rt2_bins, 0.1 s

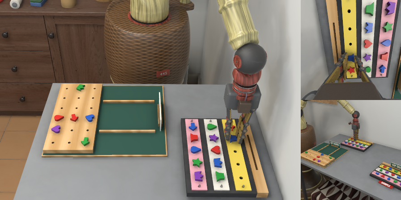R 709 26 48, -1 0 -100, -36 -93 0, 21. Base. Camera 1393 -511 871, -72 28 -64, 35 94 1

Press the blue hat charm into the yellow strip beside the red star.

0 128 128 128 128 128 128 195 128 128 128
